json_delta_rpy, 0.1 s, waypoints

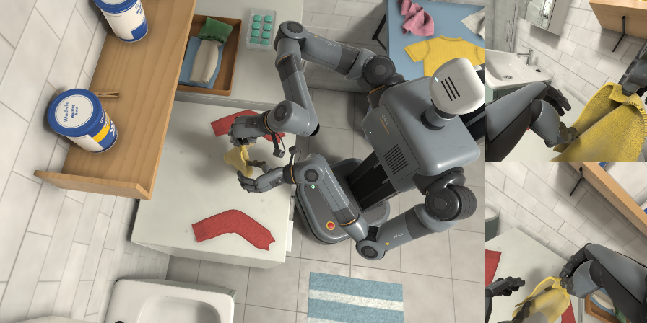R 559 -160 1154, 7 -4 -100, 84 -54 8, 0, tips 16 45 121, 24 57 124, 6 58 125, -13 51 121. L 564 -106 1043, 44 -74 -51, -87 -50 -1, 34, tips 17 -22 123, 26 -72 125, 6 -72 125, -15 -73 121. Base. Camera 692 213 2095, -11 -31 -94, -94 34 0

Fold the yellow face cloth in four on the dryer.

{"right": {"position": {"x": -0.6, "y": -0.7, "z": 0.4}, "rotation": {"roll": 0.2, "pitch": -0.1, "yaw": 0.4}, "thumb": {"thumb_x": 3.7, "thumb_y": 21.7, "thumb_z": -11.5}, "index": {"index_x": -0.9, "index_y": -15.6, "index_z": -7.1}, "middle": {"middle_x": 0.0, "middle_y": -9.2, "middle_z": -4.0}, "ring": {"ring_x": -0.2, "ring_y": 0.8, "ring_z": 0.0}}, "left": {"position": {"x": 11.9, "y": -13.0, "z": -11.6}, "grip": 0.36, "thumb": {"thumb_x": 0.2, "thumb_y": 0.9, "thumb_z": 0.0}, "index": {"index_x": 0.0, "index_y": 1.0, "index_z": 0.0}, "middle": {"middle_x": 0.0, "middle_y": -0.4, "middle_z": 0.1}, "ring": {"ring_x": -0.2, "ring_y": 0.1, "ring_z": 0.0}}}
